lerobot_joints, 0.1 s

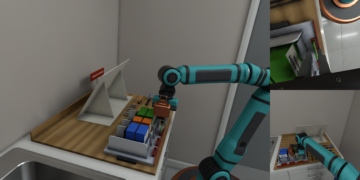R joints -10 -24 117 5 85 -64, 411 83 86, 3 10 -99, -96 28 0, 15. Base. Camera 560 901 554, -1 -93 -36, -100 -1 6
{"j1.pos": -10.1, "j2.pos": -24.1, "j3.pos": 116.9, "j4.pos": 5.3, "j5.pos": 84.7, "j6.pos": -63.8, "grip.pos": 13, "forward.pos": 0.0, "left.pos": 0.0, "turn_left.pos": 0.0}

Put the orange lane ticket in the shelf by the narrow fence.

{"j1.pos": -4.5, "j2.pos": -25.5, "j3.pos": 113.6, "j4.pos": 5.5, "j5.pos": 90.0, "j6.pos": -68.9, "grip.pos": 13, "forward.pos": 0.1, "left.pos": 0.1, "turn_left.pos": 0.0}
